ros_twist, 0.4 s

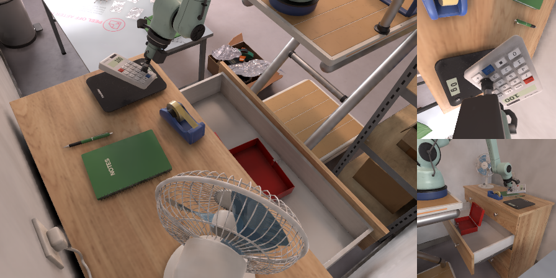R 853 -56 431, 53 1 -85, 82 26 51, 0. Camera 1136 645 1127, -36 -46 -81, -83 56 6

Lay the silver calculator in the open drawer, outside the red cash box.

twist: {linear: {x: -0.227, y: 0.076, z: -0.003}, angular: {x: 0.18, y: 0.04, z: -0.16}}
gripper: {position: 0.000}
